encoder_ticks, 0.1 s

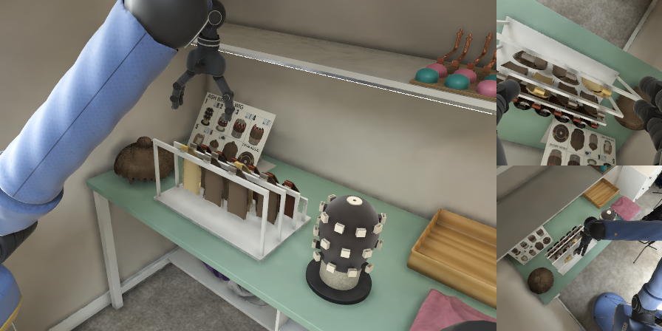R joints 1 138 8 104 -74 53 36, 576 -550 457, 7 11 -99, 15 98 12, 136, tips 0 -80 177, 15 78 179, -15 78 179. Torso joints 508. Base. Camera -482 -799 850, 88 9 -47, 12 -99 5
2060,3620,2144,3234,1204,2646,2462,136,0,-80,177,15,78,179,-15,78,179,508,0,0,2048

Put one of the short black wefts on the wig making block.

2105,3569,2121,3237,1234,2672,2592,121,0,-73,177,15,67,179,-15,67,179,507,0,0,2048
